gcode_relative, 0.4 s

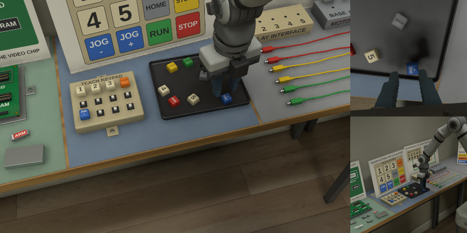R 548 23 52, 1 0 -100, 10 -100 0, 29. Camera 89 281 685, 55 -17 -82, -33 -94 -2

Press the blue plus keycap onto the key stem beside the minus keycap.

G91 G1 X-1.2 Y-4.8 Z-3.9 A0.1 B0.0 C0.4 S29.0
